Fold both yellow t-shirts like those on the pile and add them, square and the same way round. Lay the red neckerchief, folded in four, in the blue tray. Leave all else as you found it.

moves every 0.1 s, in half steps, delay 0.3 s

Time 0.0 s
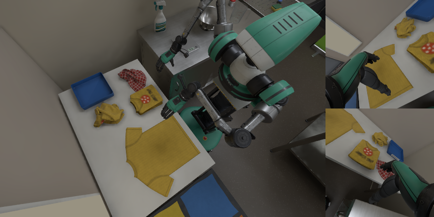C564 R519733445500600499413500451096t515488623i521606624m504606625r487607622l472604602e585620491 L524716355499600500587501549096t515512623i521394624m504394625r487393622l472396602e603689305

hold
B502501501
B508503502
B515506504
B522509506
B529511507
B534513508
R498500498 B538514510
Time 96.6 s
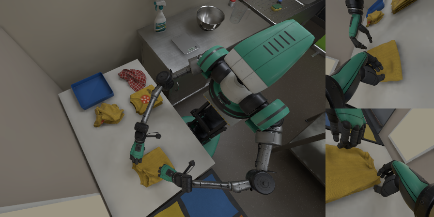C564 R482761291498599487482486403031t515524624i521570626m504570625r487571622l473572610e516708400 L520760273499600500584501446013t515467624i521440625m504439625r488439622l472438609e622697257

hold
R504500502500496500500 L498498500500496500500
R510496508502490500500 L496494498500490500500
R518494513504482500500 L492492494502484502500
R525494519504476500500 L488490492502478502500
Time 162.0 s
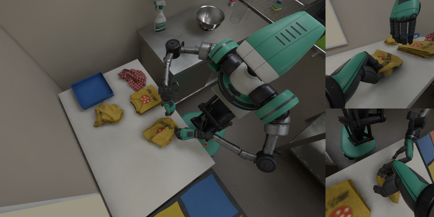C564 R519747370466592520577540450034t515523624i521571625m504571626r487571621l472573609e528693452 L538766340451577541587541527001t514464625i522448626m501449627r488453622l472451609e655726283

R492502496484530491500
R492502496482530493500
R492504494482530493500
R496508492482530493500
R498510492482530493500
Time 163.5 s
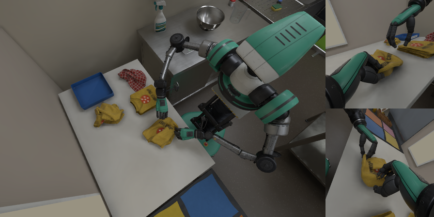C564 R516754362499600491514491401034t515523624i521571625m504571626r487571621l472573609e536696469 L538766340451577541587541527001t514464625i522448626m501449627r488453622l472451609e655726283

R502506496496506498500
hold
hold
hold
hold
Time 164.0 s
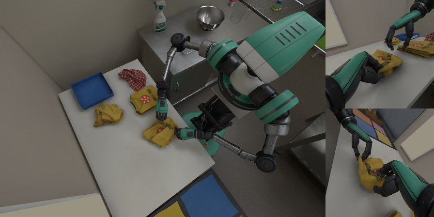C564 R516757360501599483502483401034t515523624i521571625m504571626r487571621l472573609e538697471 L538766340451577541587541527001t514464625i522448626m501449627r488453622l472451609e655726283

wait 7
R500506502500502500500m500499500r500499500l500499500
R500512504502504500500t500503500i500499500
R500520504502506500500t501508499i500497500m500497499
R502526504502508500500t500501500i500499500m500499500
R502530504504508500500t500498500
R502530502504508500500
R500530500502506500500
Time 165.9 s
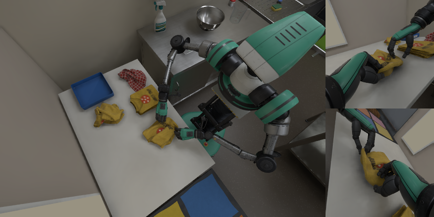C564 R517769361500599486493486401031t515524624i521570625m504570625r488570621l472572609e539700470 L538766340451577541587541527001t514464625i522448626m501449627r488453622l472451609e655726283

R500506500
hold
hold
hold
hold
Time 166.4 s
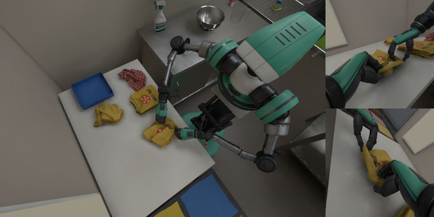C564 R517772361500599486493486401031t515524624i521570625m504570625r488570621l472572609e539701470 L538766340451577541587541527001t514464625i522448626m501449627r488453622l472451609e655726283

R500502500
hold
R502502500m499501500
R502502500
R500502500i500500501
R500502500
R500502500
R500504500
hold
Rm501500500
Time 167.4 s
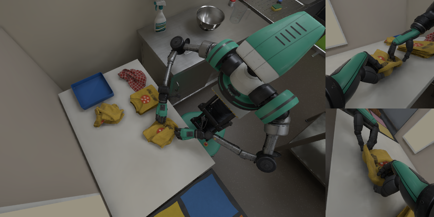C564 R517772361500599486493486401031t515524624i521570626m503570625r488570621l472572609e539702470 L538766340451577541587541527001t514464625i522448626m501449627r488453622l472451609e655726283

Ri501500499
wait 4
R500502498
Ri499500500
hold
R500502500
Rm499501501
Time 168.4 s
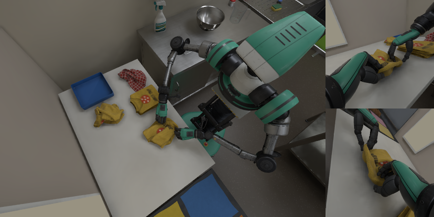C564 R517773361500599486493486401031t515524624i522570625m504570625r488570621l472572609e539702470 L538766340451577541587541527001t514464625i522448626m501449627r488453622l472451609e655726283

Rr500500501
R500504500
Ri500500501 L500500500
hold
Rr500500499
hold
Rr500501499
Rm500502501
Ri501501500
Rr500500501
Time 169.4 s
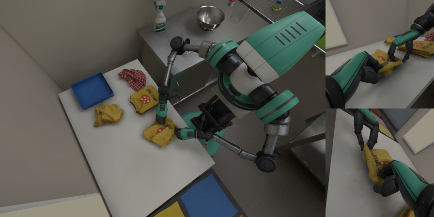C564 R517773361500599486493486401031t515524624i521570626m504570626r488571621l472572609e539702470 L538766340451577541587541527001t514464625i522448626m501449627r488453622l472451609e655726283

Ri501501499
hold
Rm501501500
hold
Ri499500500
hold
Rt500499500i499502500r500499500l500499500
Rt500504500i500497500m499496500r500494500l500495500
hold
Rm500496500r500494500l500495500
Rt500503500i500497500m500496500r500494500l500495500
Rt500503500m500496500r500494500l500495500
Rt500503500i500497500m500496500r500494500l500494500
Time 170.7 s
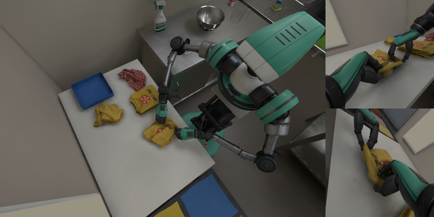C564 R517773361500599486493486401026t515527624i521568625m504567625r488566622l472568609e539702470 L538766340451577541587541527001t514464625i522448626m501449627r488453622l472451609e655726283

R500502500t500503500i500497500m500496500r500494500l500494500
R500504500t500503500i500497500m500496500r500494500l500494500
Rt500504500i500497500m500496500r500494499l500494500
Ri500497500m500496500r500494499l500494500
Rt500504500i500496500m500496500r500494500l501494500
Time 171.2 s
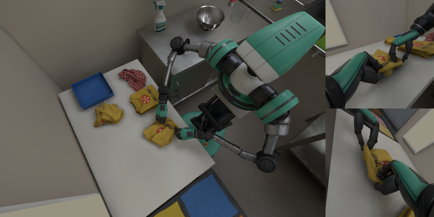C564 R517773361500599486493486401017t515531624i521564625m504561625r488557622l472560609e539702469 L538766340451577541587541527001t514464625i522448626m501449627r488453622l472451609e655726283

Rt499504500i500496500m500496500l501495500
R500504500t499504500i500496500m500496500
Rt500504500i500496500m500496500
Rt500505500i500495500m500496500
Rt500506500i500495500m500495500
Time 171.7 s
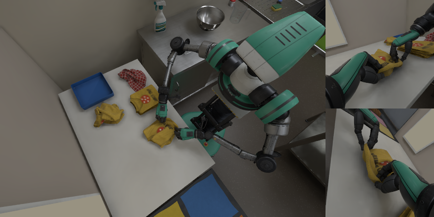C564 R517773361500599486493486401006t515536624i521560625m504555625r487548622l473550610e539702469 L538766340451577541587541527001t514464625i522448626m501449627r488453622l472451609e655726283

Rt500507500i500494500m500494500
Rt500503499i500493499m500499499
Ri500491498
R500504502t501513496m501495498
Rt502526491i499488495m501491497
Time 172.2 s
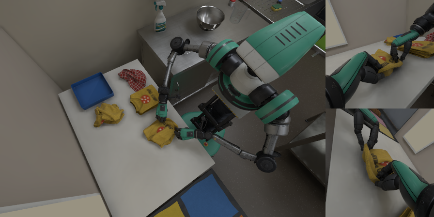C564 R517773361500599486493486401002t515537626i521555627m504552627r487547622l473549609e538702469 L538766340451577541587541527001t514464625i522448626m501449627r488453622l472451609e655726283

Rt504537484i498483492m501488495
Rt504539481i497481491m501488494
hold
hold
hold
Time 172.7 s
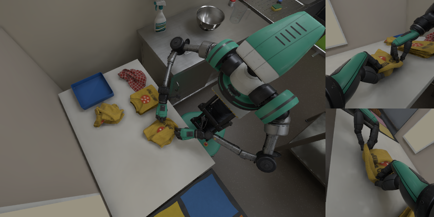C564 R517773361500599486493486401000t514538626i519553626m504553627r487547622l473549609e539702469 L538766340451577541587541527001t514464625i522448626m501449627r488453622l472451609e655726283

hold
hold
hold
hold
hold
hold
R500502500
hold
hold
R502504500
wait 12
R502502500
R504498502500506498500 L500498498498500498500
R506492506498514496500 L498494498496498496500
R508480510498522496500 L494488496494496496500
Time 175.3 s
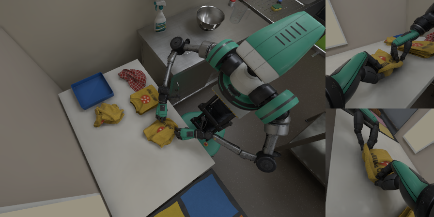C564 R517773361500599486493486401000t516538626i523553626m506553627r487547622l473549609e539702469 L538766340451577541587541527001t514464625i522448626m501449627r488453622l472451609e655726283

R510470510496526496500 L492482496492496494500e478482489
R506464508494528496500 L490478496490496492500e471476485
R502462506496528494500 L488474494492496492500
R496456504498528494500 L488470492494496490500
R492454504498528496500m499486493 L486464490496496490500
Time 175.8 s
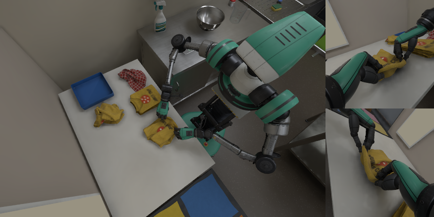C564 R518768363500599483474484405000t516538626i523553626m506553627r487547622l473549609e541699474 L537763339453581535588539527001t513464625i522448626m501449627r488453622l472451609e651722281

R488450502498528496500 L484458491496494490500
R486448502498526496500 L482454491496494488500
R484446501498526496500 L480450491496494488500
R484448499498524496500 L478450489496496490500e464464491
R484450495500516498500i496481491 L478452489496498492500
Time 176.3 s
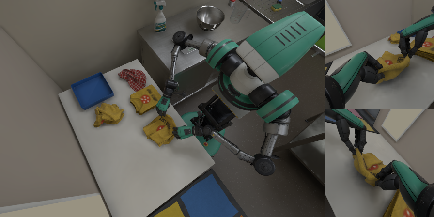C564 R516755364500598481450483415000t514540625i523553626m503553627r487547622l473549609e542696477 L533753337460587529590532530001t513464625i522448626m501449627r488453622l472451609e643716278

R482452493500508498500 L478454489498498494500
R480454491500504498500 L480456489500498494500
R476456489498504498500 L478456487500500496500
R474456487498504498500 L476456487500500496500
R472456487498504498500 L476456487500500496500
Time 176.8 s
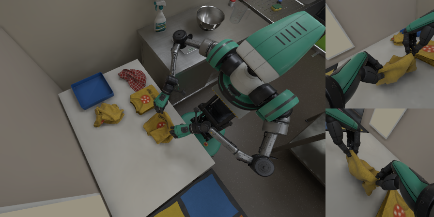C564 R511742362500598480439484423000t514541625i523552626m503553627r487547622l473549609e541694476 L528741334465590526591526532001t513464625i522448626m501449627r488453622l472451609e635709276

R471456485500504500500 L476456487498500496500
R471456485500504500500 L476456487498500496500
R471456485498504500500 L474458487500498494500e474470501
R471458485 L474458487e474468501
R471458485 L474458487500500498500
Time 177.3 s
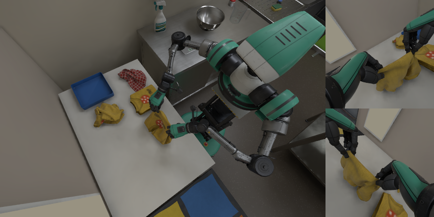C564 R504732359500598479436484425000t514541625i523552626m503553627r487547622l473549609e538694473 L522731331468591526592523531001t513464625i522448626m501449627r488453622l472451609e631704276

R471458485500500500500 L471458485500500498500
R471458485e483490473 L471456483500500498500
R471460483 L471460483502500498500
R471464485 L474464487502500498500
R478470487 L478468489
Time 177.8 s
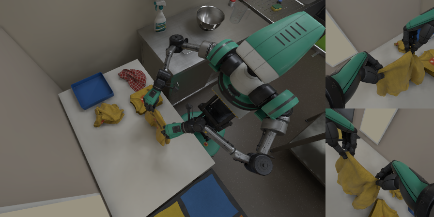C564 R496720354501598478435484426000t514541625i523552626m503553627r487547622l473549609e533694465 L514719326471592526593520532001t513465625i522448626m501449627r488453622l472451609e623695277

R482476491 L484476491500500498500
R488484494 L488482492
R494490498 L494490496
hold
hold
